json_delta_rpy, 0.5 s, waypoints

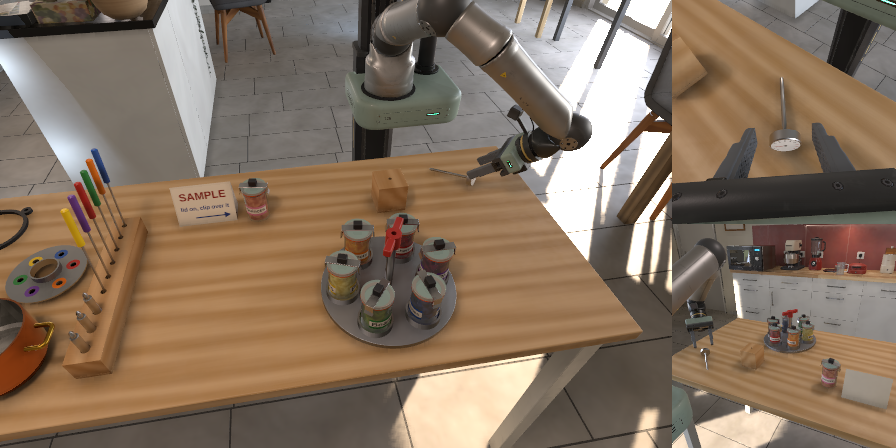R 414 140 60, -50 -51 -69, -72 70 0, 58. Base. Camera 1168 -326 667, -71 10 -70, 15 99 -2

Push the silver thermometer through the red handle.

{"arm": {"position": {"x": 0.4, "y": 0.4, "z": -35.0}}, "base": {"forward": 0.0, "left": -0.2, "turn_left": 0.0}}
